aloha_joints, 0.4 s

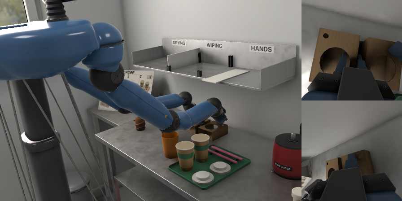R joints -8 39 51 25 -49 9, 788 -44 70, 62 40 -68, 1 -86 -50, 0. L joints -17 40 49 -9 -62 20, 744 51 27, 48 0 -88, 2 -100 1, 31. Torso joints 629. Base. Camera -349 -1077 724, 54 78 -31, 80 -59 -10
[-0.289, 0.704, 0.863, -0.157, -1.086, 0.347, 0.33, -0.141, 0.687, 0.891, 0.428, -0.849, 0.154, 0.00, 0.629, 0.000, 0.000, 0.000]

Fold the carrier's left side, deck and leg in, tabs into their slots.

[-0.292, 0.679, 0.934, -0.156, -1.131, 0.343, 0.33, -0.141, 0.663, 0.954, 0.404, -0.891, 0.178, 0.00, 0.629, 0.000, 0.000, 0.000]
